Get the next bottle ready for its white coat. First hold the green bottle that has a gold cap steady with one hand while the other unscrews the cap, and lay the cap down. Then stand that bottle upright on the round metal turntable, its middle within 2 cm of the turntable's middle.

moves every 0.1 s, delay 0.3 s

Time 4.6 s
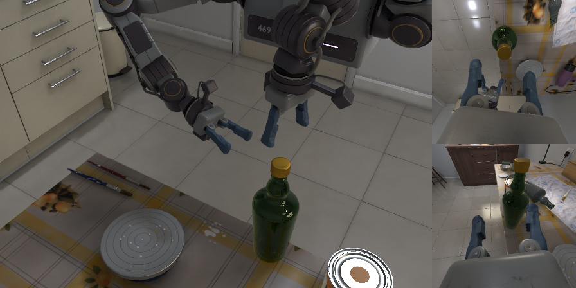C540 R513641417573520434438477425072e443602497 L529613392500600500419500442072e570530433

R510507482500514484500 L500512500500521500500e497503496
R508505486499511488500 L500510500500516500500e499502496
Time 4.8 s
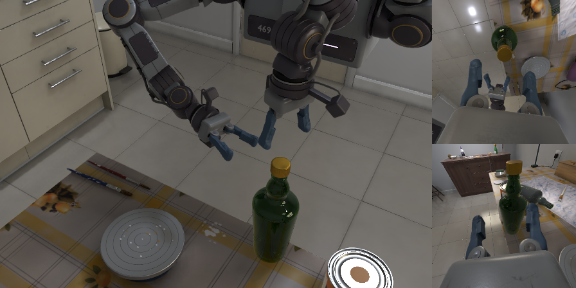C540 R515642414569515429432482429072e444605496 L529615392500600500413500451072e570531432

R506503490499508491500 L500507500500511500500e501501496
hold
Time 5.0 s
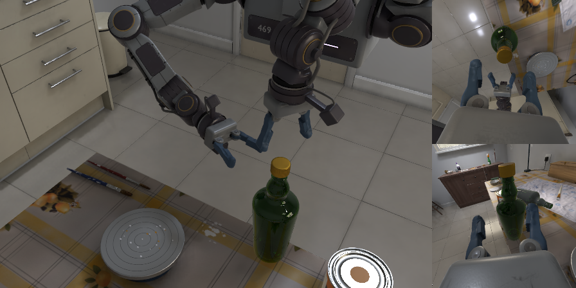C540 R517643411564508423424491436072e447611494 L529617392500600500407500464072e570531431

L500501500
hold
